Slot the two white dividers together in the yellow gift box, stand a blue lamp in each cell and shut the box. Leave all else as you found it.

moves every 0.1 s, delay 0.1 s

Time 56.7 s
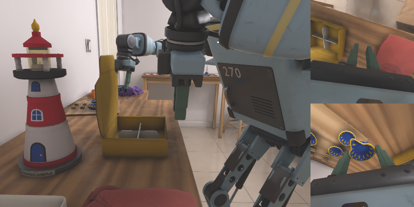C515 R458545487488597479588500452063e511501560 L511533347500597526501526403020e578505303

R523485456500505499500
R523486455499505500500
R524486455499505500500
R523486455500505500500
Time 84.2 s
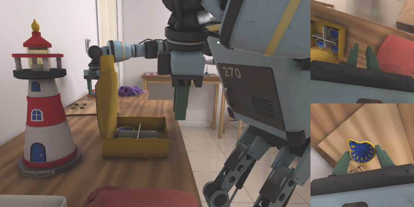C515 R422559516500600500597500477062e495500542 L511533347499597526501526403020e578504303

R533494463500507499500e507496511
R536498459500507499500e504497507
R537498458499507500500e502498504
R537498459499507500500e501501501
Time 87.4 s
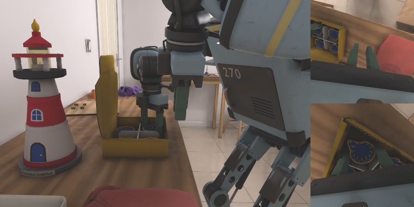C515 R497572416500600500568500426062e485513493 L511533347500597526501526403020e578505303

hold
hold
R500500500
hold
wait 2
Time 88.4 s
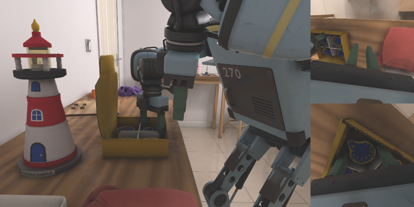C515 R497571416500600500568500426072e485513493 L511533347500597526469525408020e577505303

R500447500 L500500500500537511500
R501450500 L500500500500535509500
R501469500e498481498 L500500499500522506500
R500490500
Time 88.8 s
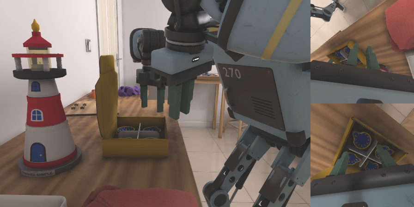C515 R497549416500600499568499426068e483503493 L511533347500596526424517437020e577507303

L500500500
hold
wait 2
B498502497
B494508487
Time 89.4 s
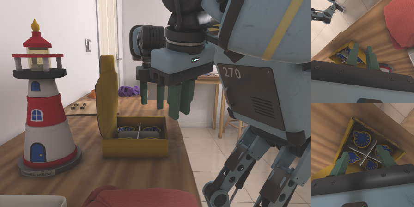C515 R497548416500600500568500426068e483501492 L511533347500596526423516439020e577507303

B489516474
B484524462
B481529455
B480531452
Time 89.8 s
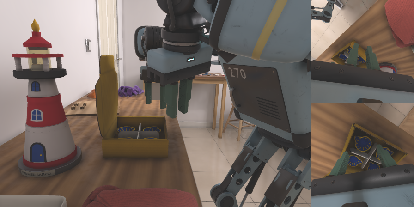C515 R501549420500600500562499422068e493501496 L510533349502597526419516444020e574507301

B480530453
B483526459
B487519469
B492511482
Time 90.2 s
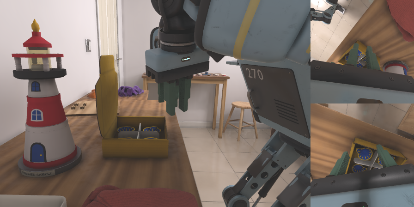C515 R511548424500600500551500414068e514501501 L511533353505596526412516456020e566507297

hold
hold
hold
hold
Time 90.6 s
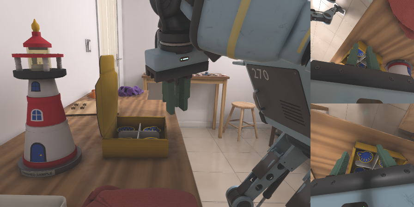C515 R513548425500600500548500412068e518501502 L510533354506596526410516459020e564507296

hold
hold
hold
R488490504499493501467 L482493506503504502516
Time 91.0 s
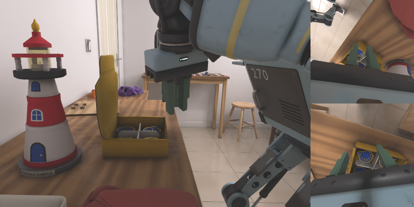C515 R513548425500600500548500412068e518501502 L510533354506596526410516459020e564507296

R477480508497485502500 L463485511505509505500
R472476511497482502500 L456482514506511506500
R472477511497483502500 L457482514506511506500
R473477510497483502500 L457482513506510507500
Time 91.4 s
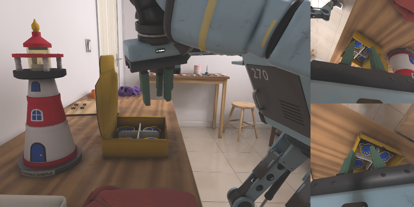C515 R505542428498600497563498422035e519498505 L498528358504595531406514470036e556506303

R474477509497483502500 L457483512506510507500
R474477510497483502500 L457485512506511506500
R474477510497483502500 L457489512506510506500
R474477509497483502500 L458498510506510507500
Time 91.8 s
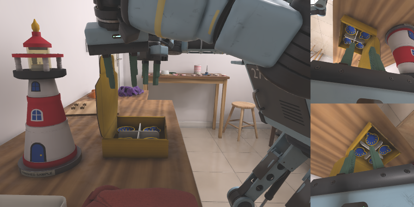C515 R493531432497600491581497441035e519494508 L479521363502592540401508487036e544501316

R476479509497483502500 L461506507505509506500
R475480508497483502500 L474506504503506504500
R474480509497483502500 L490503502
R474482507497483502500e500488495
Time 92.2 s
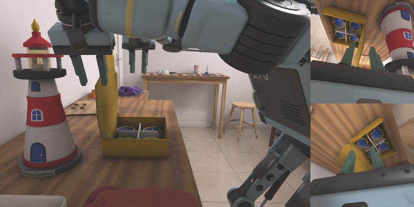C515 R482522436498599486593497464035e519490508 L464522367502588547400501500036e536496331

R472486505497483503500
R470496503497483503500
R469505500497483502500
R479507499498489502500
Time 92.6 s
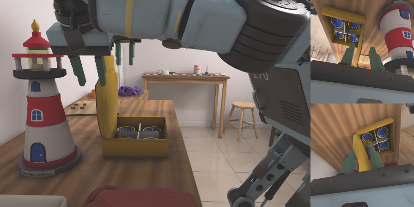C515 R469516439499598481599499489035e519486504 L464522367501588547400501501036e536496331

R492503499
R499500500500499501500
hold
hold
